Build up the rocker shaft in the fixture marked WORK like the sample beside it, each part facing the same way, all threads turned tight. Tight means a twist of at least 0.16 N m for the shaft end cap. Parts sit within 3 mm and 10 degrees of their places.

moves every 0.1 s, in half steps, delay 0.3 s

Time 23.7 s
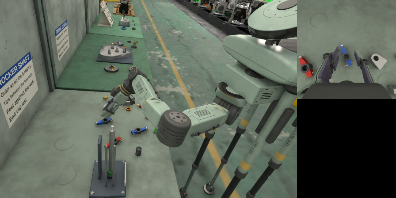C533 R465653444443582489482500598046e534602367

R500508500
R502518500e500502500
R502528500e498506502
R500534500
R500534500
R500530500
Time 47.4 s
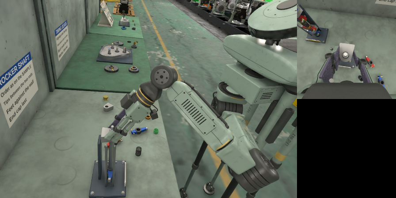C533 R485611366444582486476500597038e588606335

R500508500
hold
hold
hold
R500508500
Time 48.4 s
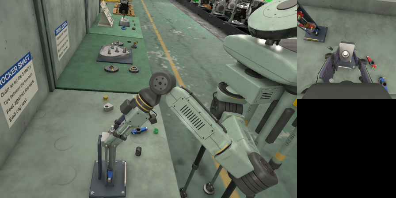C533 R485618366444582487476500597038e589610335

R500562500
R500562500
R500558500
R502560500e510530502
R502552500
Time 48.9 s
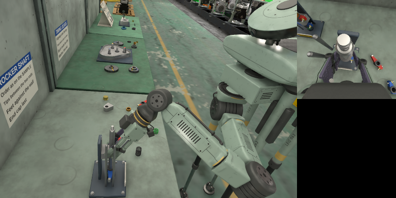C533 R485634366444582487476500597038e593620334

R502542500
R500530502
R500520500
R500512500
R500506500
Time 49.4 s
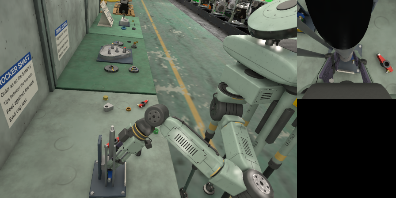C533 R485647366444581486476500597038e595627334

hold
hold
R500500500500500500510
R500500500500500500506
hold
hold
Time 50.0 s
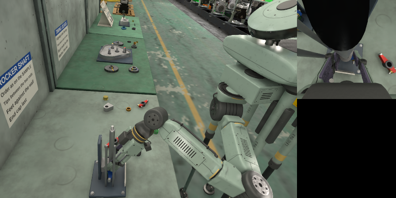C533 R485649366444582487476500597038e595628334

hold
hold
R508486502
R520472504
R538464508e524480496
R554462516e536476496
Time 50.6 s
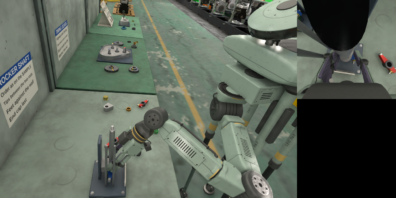C533 R485649366444582487476500597045e596628334

R564468537500498500500
R559482559500496498500
R525498578500494498500
R485510592500494498500e416470503
R459512592500492498500e388464511
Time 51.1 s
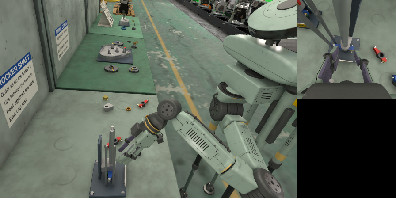C533 R499640372444581486475500597045e602623334

R447510590500492500500e382464519
R443512584500492500500e382470531
R445518580500492500500e390480537
R455530562502492500500
R468538546502494500500
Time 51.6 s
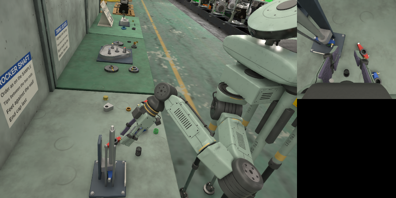C533 R491642396446582481468500595045e573614338

R484538524500496500500
R494532510500498502500
R498522504500498502500
R500514502
R500508500
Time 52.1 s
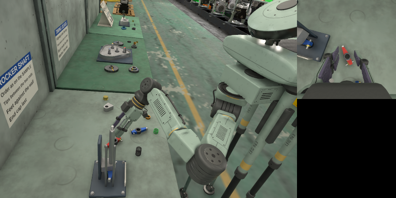C533 R482650409447582478462500593045e559616345

hold
hold
hold
hold
hold
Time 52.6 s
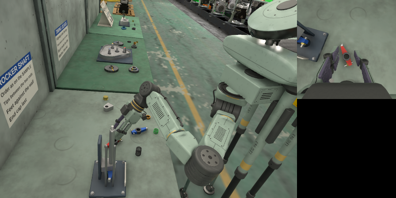C533 R482653409447582478462500592045e558617345

hold
R500508500
R500518500
R498528500500498500500e500508500
R498534500e502510498
R500534502e500514502
R502530500e504514498
R500522500
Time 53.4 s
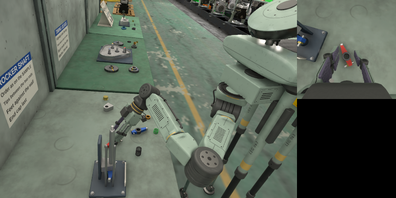C533 R482658409447582477461500592044e558619345

R500514500
R500506500
R500504500
hold
hold
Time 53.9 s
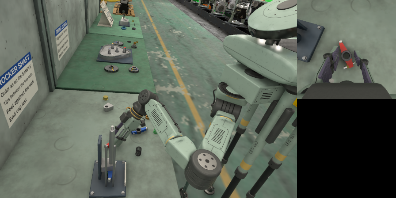C533 R482664409447582477461500592045e559622345

hold
R500500500500500500460
R500500500500500500460
R500500500500500500460
R500500500500500500463
hold
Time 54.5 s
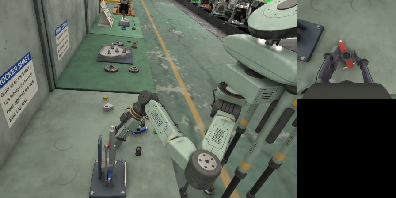C533 R482665409447582477461500592041e559622345

hold
hold
hold
hold
hold
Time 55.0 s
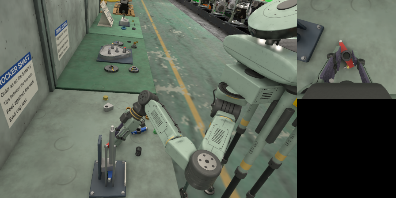C533 R482665409447582477461500592031e559622345

R500484500
R500466498500498500500
R502444494502494498500
R502428488502490498500e494462500
R500416478502484498500e498426504
R502406470502476496500e504402504
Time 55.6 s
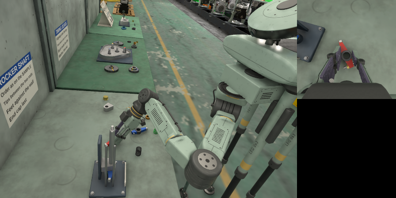C533 R482660409448582477460500592031e558619345

R502402464502470496500e512388508
R502404462502470496500e520384514
R502406462500470498500e522396518
R502402460500468498500e516416522
R502404460498468498500e508438522
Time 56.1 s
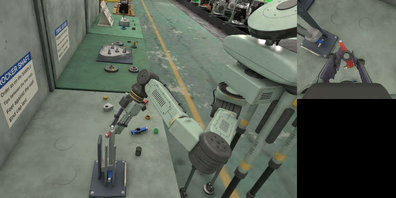C533 R483635402456584469442499581031e561594347

R502402460498468500500e504448522
R502406460496468502500e504450524
R504412454496468502500e506452524
R505426440494466502500e512460518
R505446428494466504500e516470510
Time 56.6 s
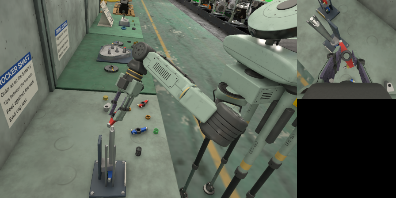C533 R484608391468585458420500560031e563576353

R505474428494474504500e520488498
R505498436496484502500e520502490
R502508450498490502500e516506488
R500508464
R500508478498498500500
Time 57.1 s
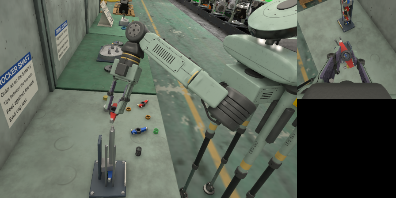C533 R485594373480582447407500536031e568570354

R502506488
R500502494
hold
hold
hold
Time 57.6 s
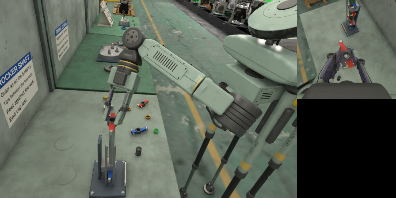C533 R485596366482582445405500532031e570571352

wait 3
R502502500
R502506500
R500508500
R500510502
R500510502
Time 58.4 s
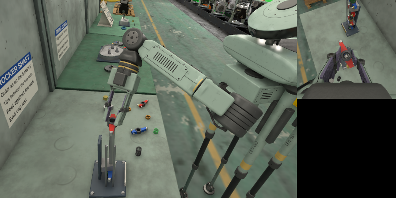C533 R485597365481582445405500532031e570572352

R500510500
R500510500
R500510500
R500508500
R500508500
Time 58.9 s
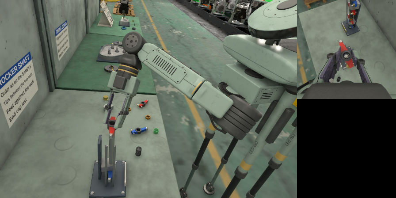C533 R485600366482582445405500532031e569573351

R500508500
R500508500
R502508500
R500510500
R500508500
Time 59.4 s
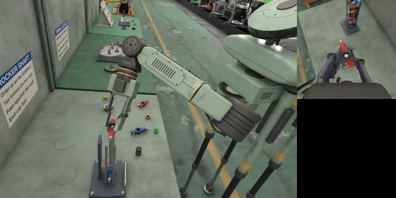C533 R485602366482582445405500532031e569574351

hold
hold
hold
R500510500
R500522502e502504498
R500534500e502508494
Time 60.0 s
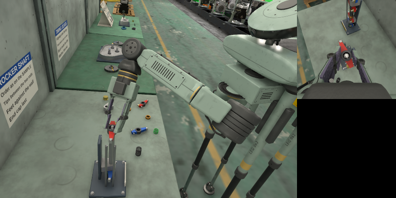C533 R485604366482582445405500532031e569575350

R500544500e500518490
R500556500e498524488
R500564500e498528488
R502566500e498528488
R502566500e498530488
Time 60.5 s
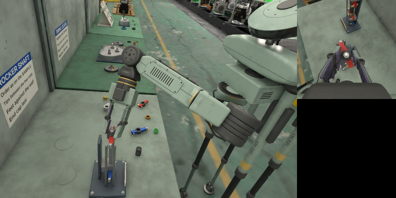C533 R485613366482582445405500532031e569579348

R500568502e496530490
R500566500e494530492
R500556500e496526492
R500542500e498520494
R500532502
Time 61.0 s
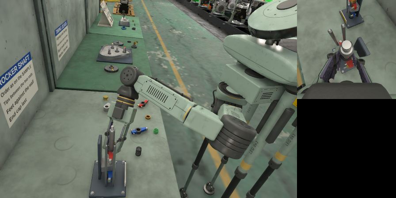C533 R485632366482582445405500532031e569588345

R500522502
R500512500
R500506500
hold
hold
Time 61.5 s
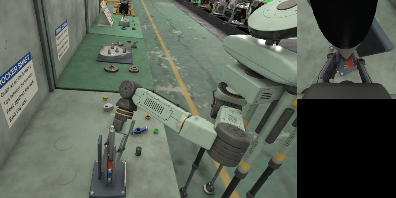C533 R485642366482582445405500532031e568592344

hold
hold
R500498500500500500510
R500498500500500500505
hold
hold
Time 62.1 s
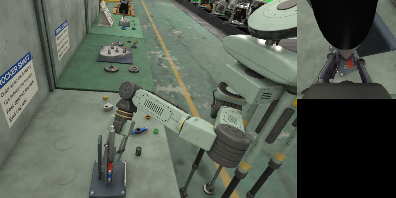C533 R485642366482582445405500532033e568592344

hold
hold
R504488508
R508474518
R514462538
R520462556e484472518
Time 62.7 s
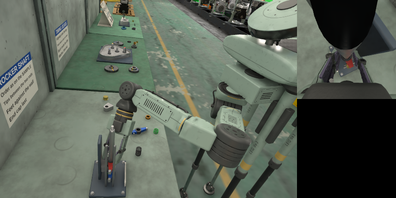C533 R485642366482582445405500532036e568591344

R519468578500504500500e472472524
R517476594500508498500e462480526
R511494602502516498500e460472534
R505512602504520498500e464464538
R503518606504522498500e456478540
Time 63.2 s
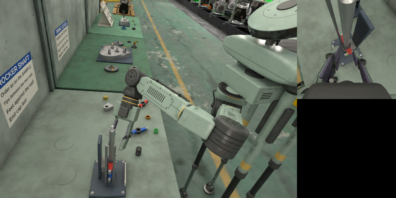C533 R490633381480582446406500534036e562585349

R501518604504522498500e448496540
R501518602504522498500e444502544
R501518604504524498500e444504546
R503518606502524498500e442506551
R503518602502522500500e444506558
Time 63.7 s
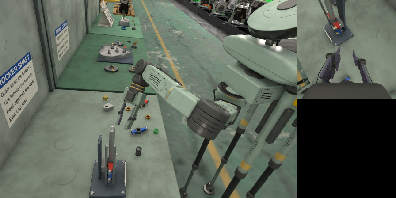C533 R491636410472583452414500552036e549581360

R503518604502522500500e445504562
R501518602502522500500e449504564
R501518604500524502500e449508570
R501520602500524502500e453508574
R503522604500524502500e457508576
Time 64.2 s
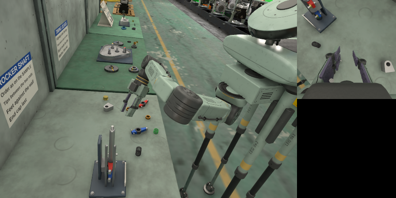C533 R492641439463584460428500569036e533582377

R503526600500524502500e461514576
R501528580500520502500e471514562
R501528562500516502500e480512550
R502526544500512502500
R500522530500508502500
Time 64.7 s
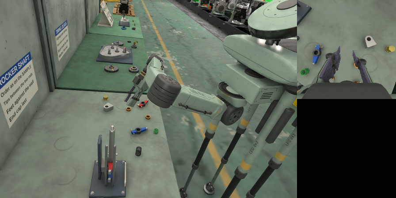C533 R493647467454583469444500583036e522584398

R500516518500506500500
R500510510500504500500
R500506504
R500502502
hold
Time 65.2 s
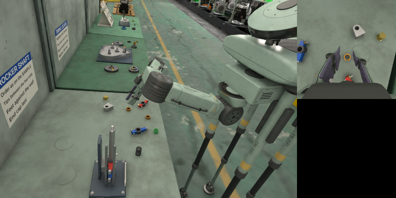C533 R493653476450582472452500588036e519587404

R500500500
hold
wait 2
R500508500500500500507
R500518500
R500528500
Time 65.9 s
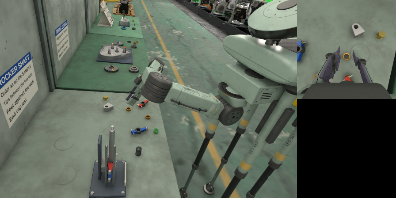C533 R493654477450582473452500588036e519587405

R502536500
R502536500e494514504
R500530500e496508504
R500520500
R500514500
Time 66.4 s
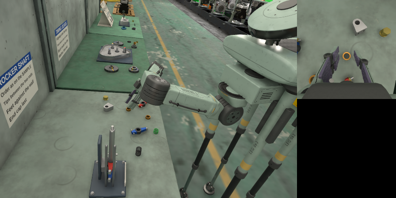C533 R493661477450582473452500588043e518591405

R500508500
R500504500
hold
hold
R500500500500500500460
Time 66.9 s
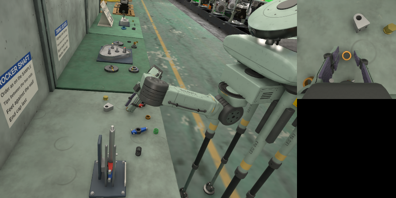C533 R493665476450582473452500588043e517593406

R500500500500500500460
R500500500500500500460
R500500502500500500460
hold
R500500500
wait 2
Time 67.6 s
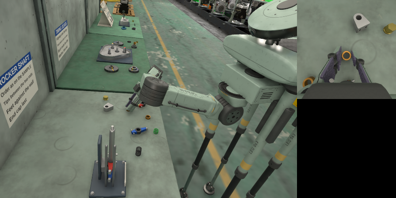C533 R493665477450582473452500588028e517593406

hold
hold
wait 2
R500484498
R500468494
R500450484500498500500
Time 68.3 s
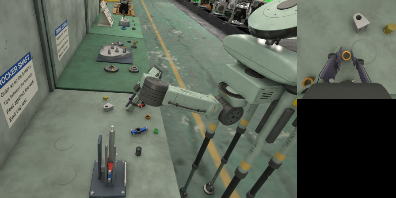C533 R493665477450582473452500588028e517593406

R498438470500496500500e520464466
R496434448500492500500e528460448
R495436428500490498500e537464432
R493440418500488498500e541470424
R495444416500488500500e545474428
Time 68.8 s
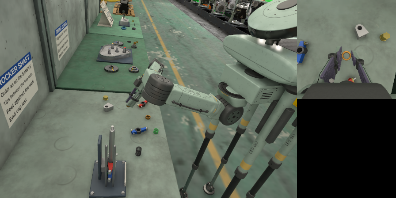C533 R492651470450582472450500586028e521586398

R495444416500488500500e549476430
R493442414500488500500e551480434
R495444416500488498500e551484438
R495446416498488500500e552484444
R493444414498488500500e554486448
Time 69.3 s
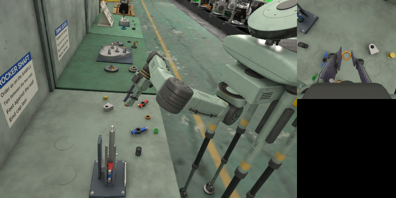C533 R491635446455583468441499581028e535579377

R495444416498488500500e554486452
R495442414498488500500e554488456
R495444414498488500500e552492460
R493446418500488500500e548494466
R493444418500488500500e548492470
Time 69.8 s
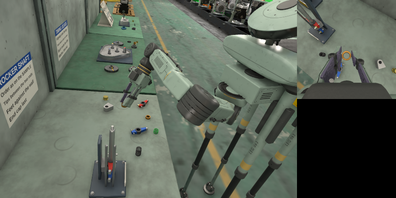C533 R489619423459583462432500574028e550575363

R495444416498490500500e546490474
R495444414498488502500
R495446416498488502500
R493450412498488502500
R493460408498488502500e538494484
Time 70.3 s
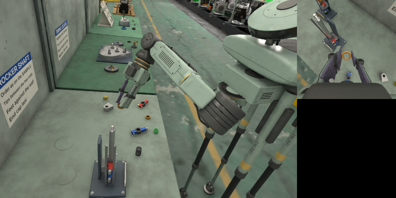C533 R488604399463583458425500566028e563574354

R495472406498488500500e538498484
R495488416498490500500e530506484
R495502434498494502500e522512484
R496508454e518512486
R498510464498498500500
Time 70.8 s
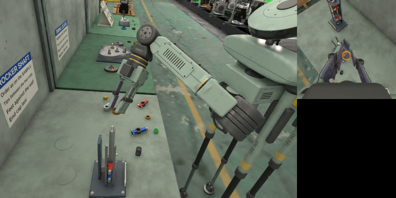C533 R486594375468583454418500558028e572574350

R498508478
R498506488
R500502494
hold
R500500500
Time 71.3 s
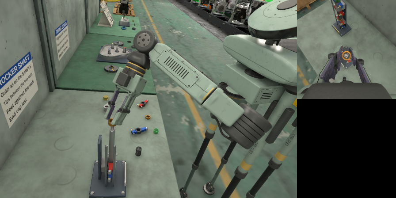C533 R485596366468582453417500556028e575576347

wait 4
R500502500
R500506500
R500508500
R500508500
R500508500
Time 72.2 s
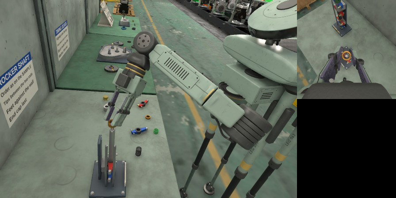C533 R485597366468582452417500556028e576577347

R500508500
R500508500
R500508500
R500508502
R500508502
